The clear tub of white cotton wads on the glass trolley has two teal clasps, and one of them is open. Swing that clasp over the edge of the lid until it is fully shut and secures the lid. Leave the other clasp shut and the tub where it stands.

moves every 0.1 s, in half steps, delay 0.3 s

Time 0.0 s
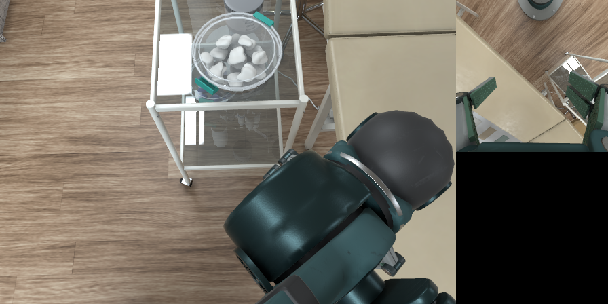C569 R533654275500600500428500569164e433489194

hold
R490502513499492497500
R476504535499482493500
R458506557500470488500
R446508575503460483493
R437512586504454481500
R436514588503454483482
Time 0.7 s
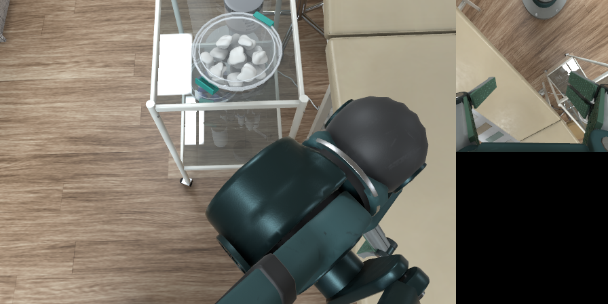C569 R530655280504600500422503562164e432489195

R438516589503454483500
R438518589504452484475
R438520589506452485500
R440522590504452484475
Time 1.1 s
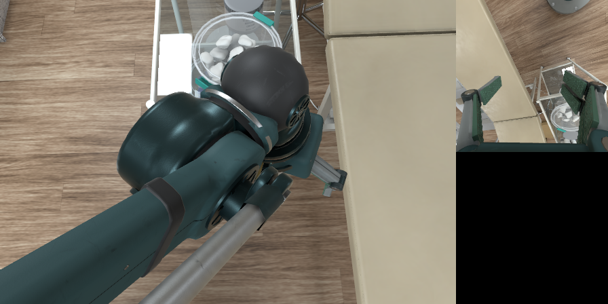C569 R516658299517598503406515532139e426489198

R440524590504452484500
R442528589504452484476
R443532587504452484500
R443534587506452485493
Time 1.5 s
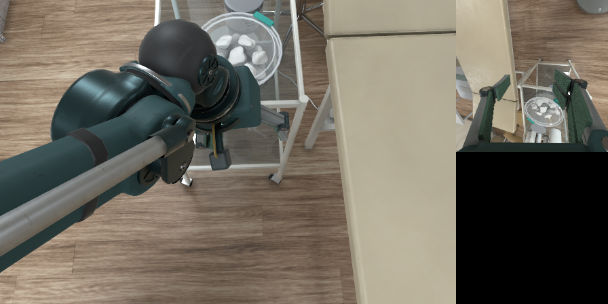C569 R502662319528595512404529497102e424490205

R446538587504452484500
R448542588503450486500
R452548583503452486500
R460548574503456486500
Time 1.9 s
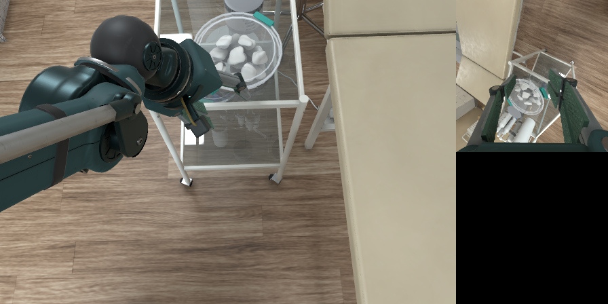C569 R490669338535590525416542464083e423493216

R467544562503464490500
R477536544501472494500
R487524527502482497500
hold
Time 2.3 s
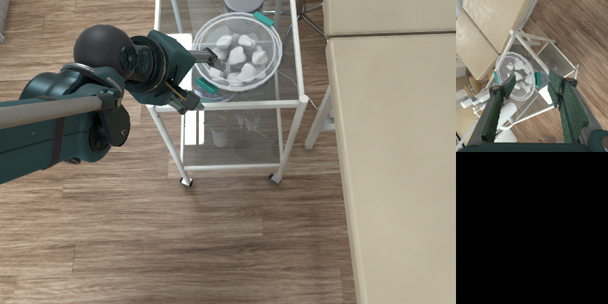C569 R480680355536586537439552440083e423499231

hold
hold
hold
R500500500
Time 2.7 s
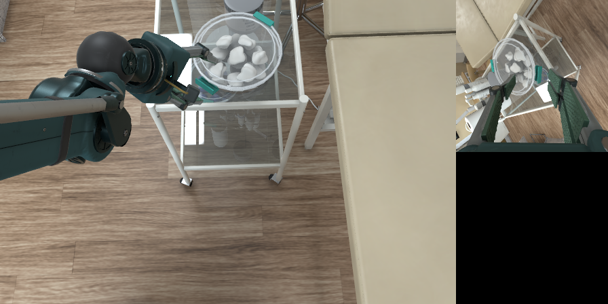C569 R477684360534584542447554434083e424502238

R501506503
R504526516
R512544528
R517552530
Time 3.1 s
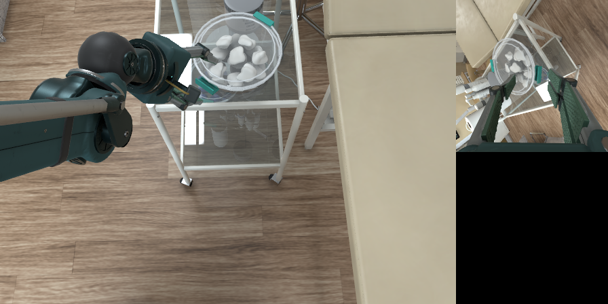C569 R477684360534584542447554434083e424502238

R519548527500498500496
R518542522
R513530517499500502492
R509520512
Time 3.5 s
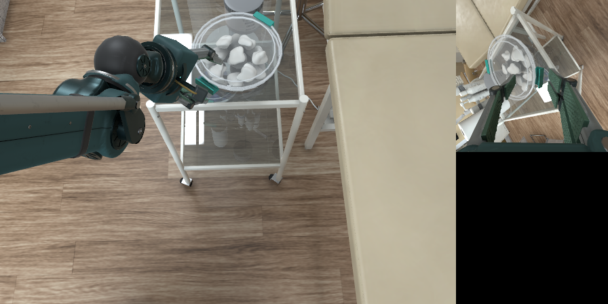C569 R480693366534584542447554434083e428508247

R508512507496500502494
R503502502489500507500
R503498502480500514495
R503496502478502518500
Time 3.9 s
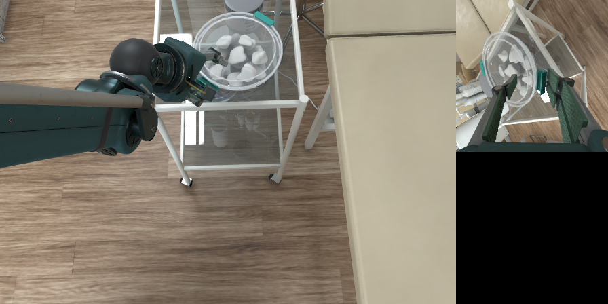C569 R483699369533584542448554434073e431513254

R503496502478502518492
R503496502478500518500
R502498504478500518491
R504496505479500516500
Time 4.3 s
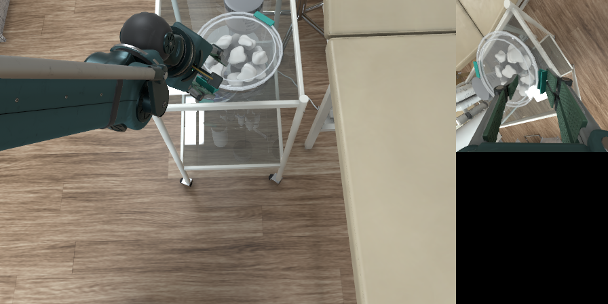C569 R483697370525592531443540428068e432512253

R504498505479500516490
R506500506483500513500
R504502505487500511500
R502504504
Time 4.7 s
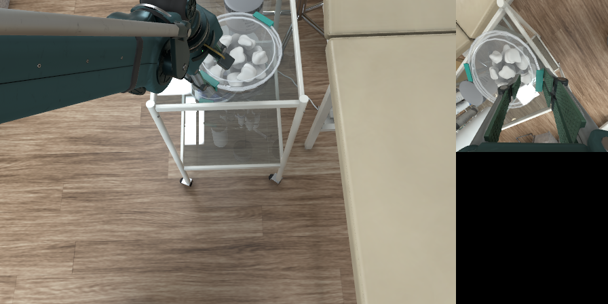C569 R484695371514598517439522424056e434514253

hold
hold
R498496499496500502505
R496482495497500501540
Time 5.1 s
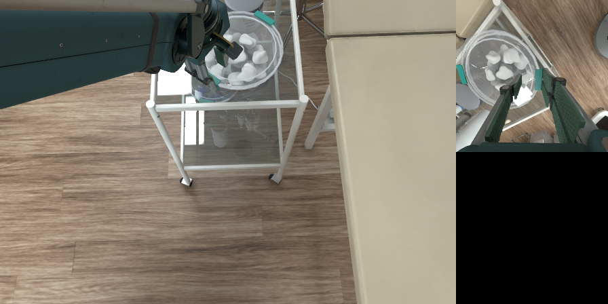C569 R485694371508599511438513422051e437516256

R489462487500500500540
R481442477503500499540
R475432467505500496540
R470430460507500495540
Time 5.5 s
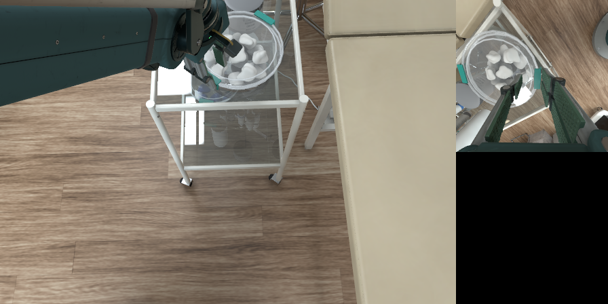C569 R484691371508599510438513422055e436515255

R469436462506500497540
R475450467504500498540
R486474480501500498540
R495492493501500498529
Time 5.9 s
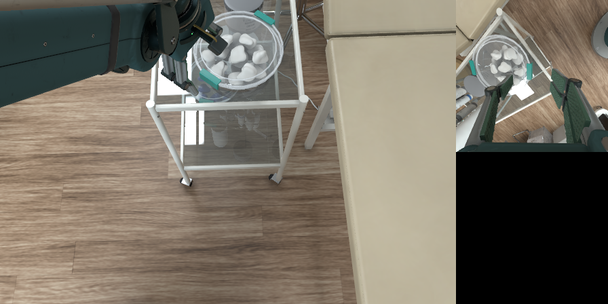C569 R478676363511598514439517423105e430505241

R499502502500500500500
hold
hold
hold
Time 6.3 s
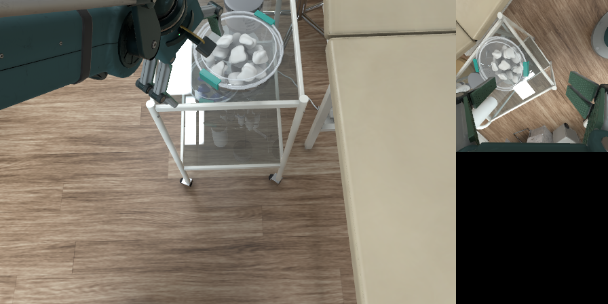C569 R475671360512598515439520423164e426500233

hold
hold
hold
hold
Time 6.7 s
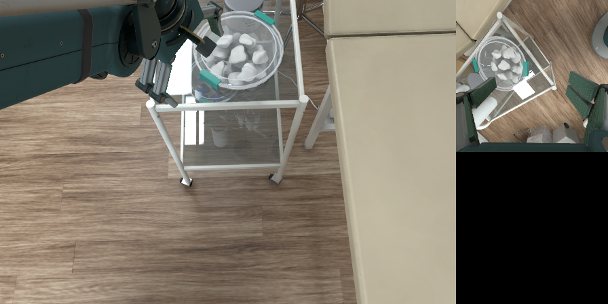C569 R476671360512598515439519423164e426500233

hold
hold
hold
hold
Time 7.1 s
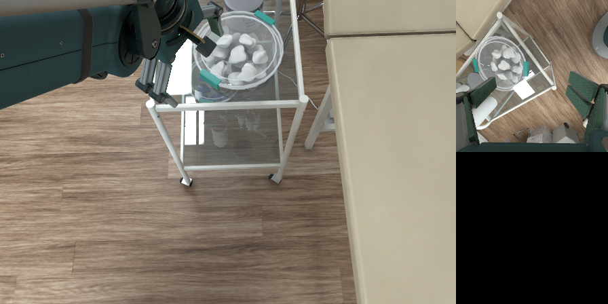C569 R475671360512598515439519423164e426500233

hold
hold
hold
hold
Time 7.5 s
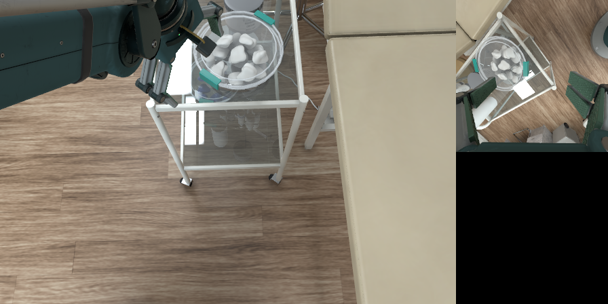C569 R475671360512598515439519423164e426500233

done
